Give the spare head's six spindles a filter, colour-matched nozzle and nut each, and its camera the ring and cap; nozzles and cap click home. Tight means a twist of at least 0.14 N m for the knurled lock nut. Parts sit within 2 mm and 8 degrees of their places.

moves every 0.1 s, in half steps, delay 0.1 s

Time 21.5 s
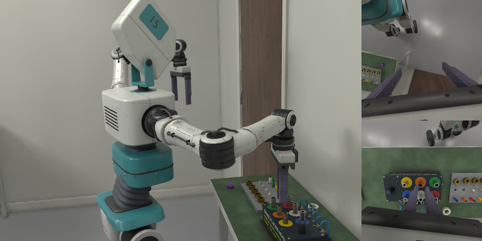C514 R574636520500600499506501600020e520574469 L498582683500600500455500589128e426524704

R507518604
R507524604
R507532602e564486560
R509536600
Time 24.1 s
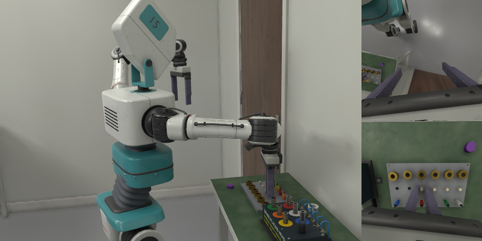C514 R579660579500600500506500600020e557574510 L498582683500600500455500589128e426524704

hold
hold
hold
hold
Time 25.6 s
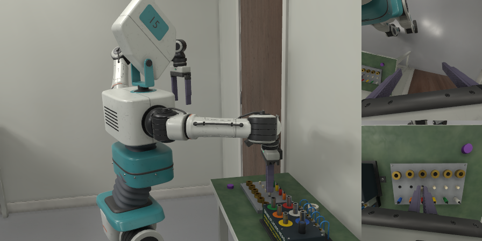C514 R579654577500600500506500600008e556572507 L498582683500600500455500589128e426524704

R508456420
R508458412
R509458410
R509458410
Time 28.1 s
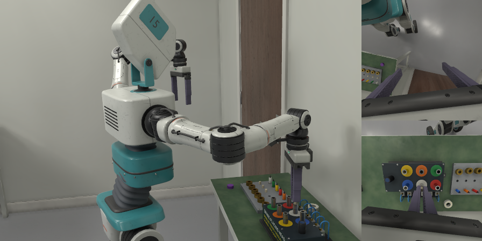C514 R585637517500600500506500600008e526573472 L498582683500600500455500589128e426524704

R500510500
R500510500500500500512
hold
R502502500
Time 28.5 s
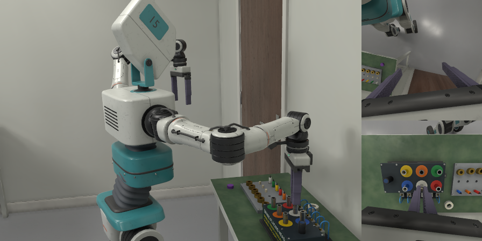C514 R585639517500600500506500600008e526573472 L498582683500600500455500589128e426524704

hold
R500500500
hold
hold
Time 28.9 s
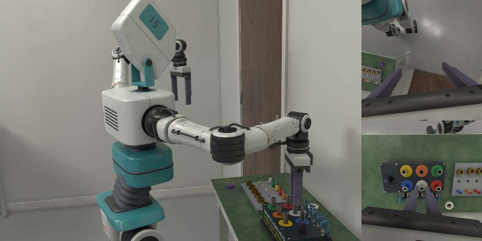C514 R585639517500600500506500600020e526573472 L498582683500600500455500589128e426524704

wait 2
R500498502
R500490510
R498482524
R494488554
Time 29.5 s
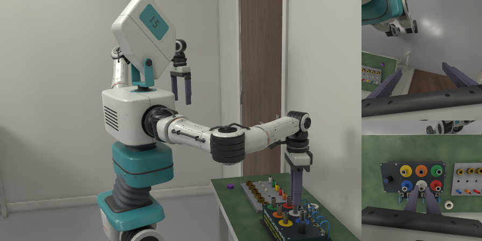C514 R585638518500600500507500600020e526573472 L498582683500600500455500589128e426524704

R492498582
R491508594e546486538
R489514598e548484542
R489520598e550486548
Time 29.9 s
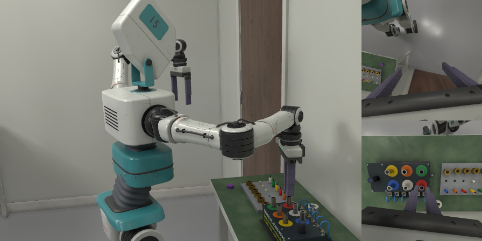C514 R584637533500600499506501600020e534571478 L498582683500600500455500589128e426523704

R489526598
R491528598
R491530596
R491530596
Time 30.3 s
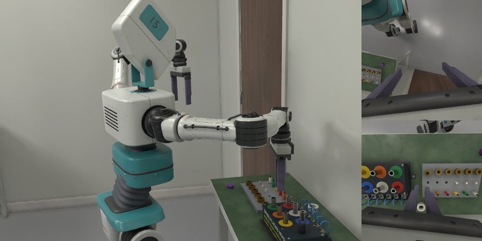C514 R582642555500600499506501600020e545569490 L498582683500600500455500589128e426524704

R491530596
R489530592
R490530586e530502568
R494528572
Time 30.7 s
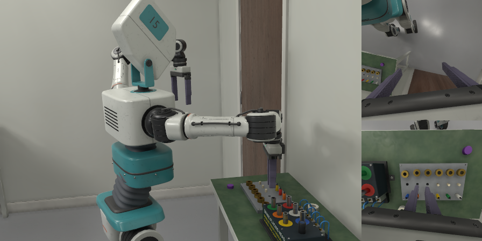C514 R580649575499600499506501600020e555570506 L498582683500600500455500589128e426524704

R496524556
R496522534
R498516516
R500508506
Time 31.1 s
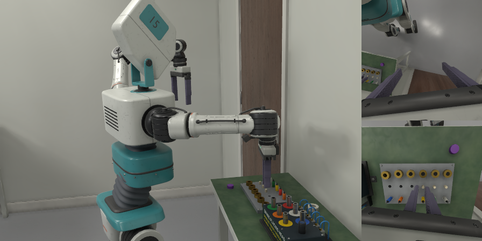C514 R578655588499600499506501600020e559571518 L498582683500600500455500589128e426524704

hold
hold
R500500498
R500502498
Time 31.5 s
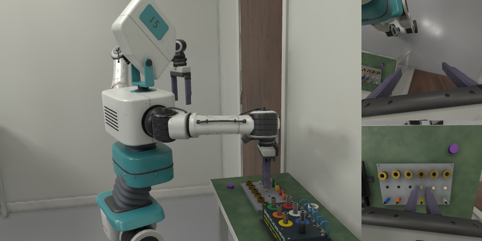C514 R578656589500600500506500600020e559572518 L498582683500600500455500589128e426524704

R500506500
R500512500
R500516500
R500516500
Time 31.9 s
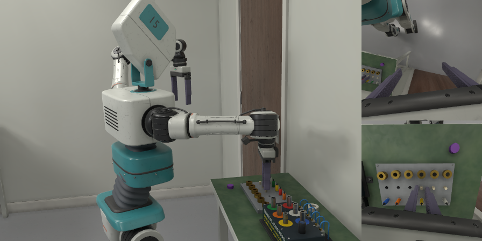C514 R578658589500600500506500600020e559573518 L498582683500600500455500589128e426524704

R500512500
R500508500
R500504500
hold
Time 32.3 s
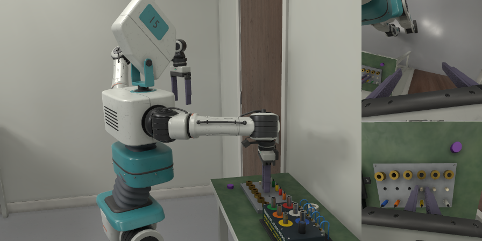C514 R578660589500600500506500600020e559574519 L498582683500600500455500589128e426524704

R500500500500500500488
hold
hold
hold
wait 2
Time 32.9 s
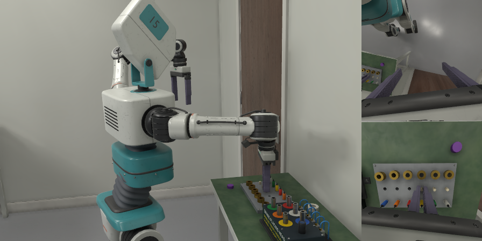C514 R578660589500600500506500600009e559574519 L498582683500600500455500589128e426524704

hold
R500500500500500500497
hold
hold
R500484500
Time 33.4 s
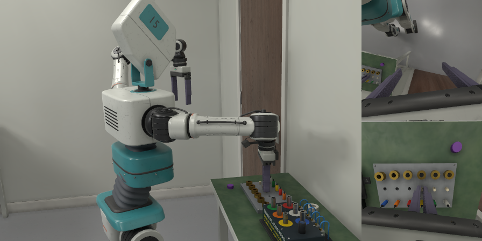C514 R578660589500600500506500600008e559574519 L498582683500600500455500589128e426524704

R500470496
R498458476
R496454450
R494454424
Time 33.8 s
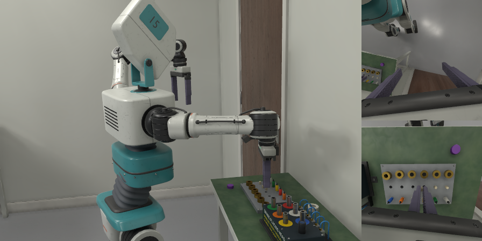C514 R578653585500600500506500600008e559572516 L498582683500600500455500589128e426524704

R491458404500498500500
R491462396
R491464396
R491464396
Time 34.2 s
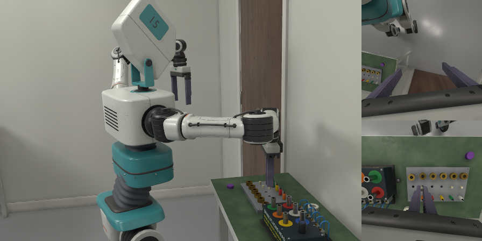C514 R576644565500600500506499600008e550569497 L498582683500600500455500589128e426524704

R491462396
R491464394
R491466394
R491472394
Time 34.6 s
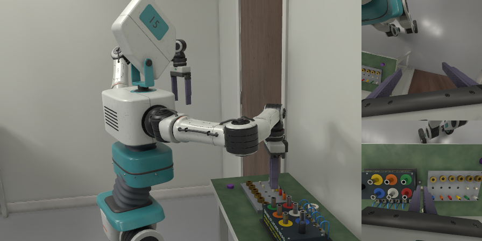C514 R574636542500600501506499600008e536570479 L498582683500600500455500589128e426524704

R491478398
R493488410
R494496428
R496506452
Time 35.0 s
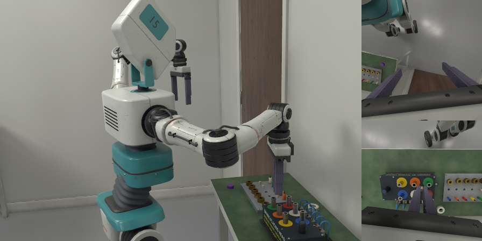C514 R572632521500600501506499600008e521574469 L498582683500600500455500589128e426524704

R498512474
R500508490
hold
hold
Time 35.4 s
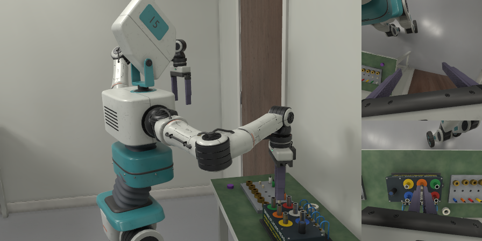C514 R572633516500600500506500600008e516575466 L498582683500600500455500589128e426524704

R500502500
R500504500
R500508500
R500510500
R500512500
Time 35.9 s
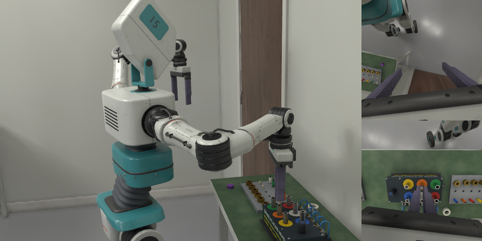C514 R572635516500600500506500600008e516575466 L498582683500600500455500589128e426524704

R500512500
R500510500
R500510500
R500512500
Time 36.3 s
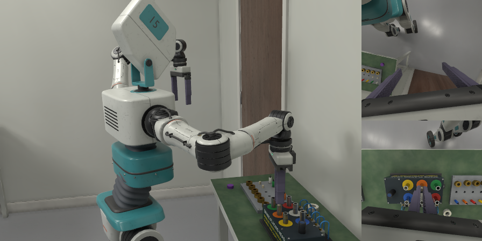C514 R572637516500600500506500600008e516575466 L498582683500600500455500589128e426524704

R500512500500500500512
R500508500
hold
hold
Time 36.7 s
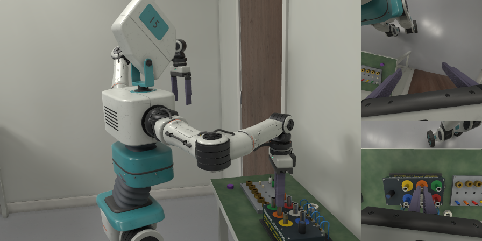C514 R572639516500600500506500600014e516575466 L498582683500600500455500589128e426524704

hold
hold
hold
hold
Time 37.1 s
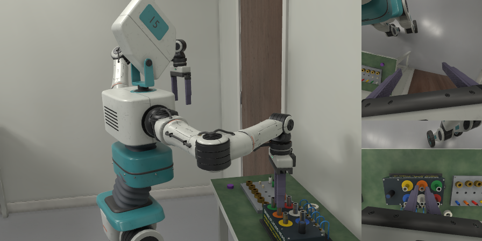C514 R572639516500600500506500600020e516575466 L498582683500600500455500589128e426524704

R500496504
R502488514
R502482530
R504490562
R507500592
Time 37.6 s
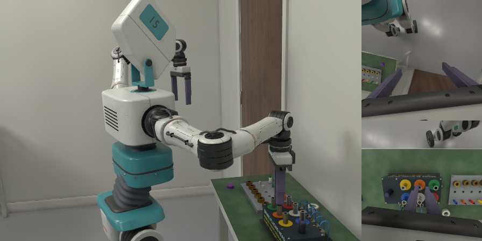C514 R572637519500600500506500600020e518574467 L498582683500600500455500589128e426524704

R507510608e576480548 Le498500500
R507518610e576478556
R507522610e576480566
R505526610e572484572
